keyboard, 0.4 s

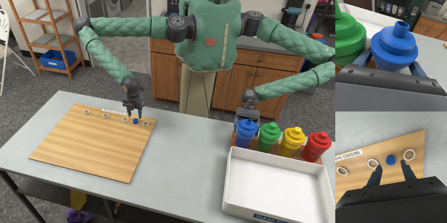R -175 920 974, 0 100 0, 96 0 -28, 52. L 398 870 805, -24 34 -91, -97 0 25, 92. Base. Camera 987, 1 67 74, 100 -1 0

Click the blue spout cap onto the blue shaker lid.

R> f35 w1
